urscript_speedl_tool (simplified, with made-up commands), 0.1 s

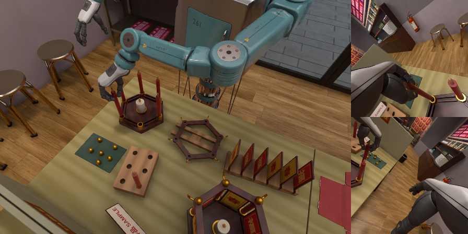R -333 465 770, 0 100 0, -66 0 -75, 96, tips 15 -12 123, 24 105 124, 6 106 125. L -209 526 490, 0 100 0, 85 0 53, 10, tips 15 -34 124, 24 -61 125, 6 -56 125. Base. Camera 1500, 2 80 60, 100 -3 0

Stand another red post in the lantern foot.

right: speedl(in_tool([0.000, 0.000, 0.000, 0.00, 0.00, 0.00]), a=5)
right: rq_move(0)
right: set_thumb([0.000, 0.000, 0.000])
right: set_index([0.000, 0.000, 0.000])
right: set_middle([0.000, 0.000, 0.000])
left: speedl(in_tool([0.000, 0.000, 0.000, 0.00, 0.00, 0.00]), a=5)
left: rq_move(240)
left: set_thumb([0.000, 0.000, 0.000])
left: set_index([0.000, 0.000, 0.000])
left: set_middle([0.000, 0.000, 0.000])
set_base([0.000, 0.000, 0.00])
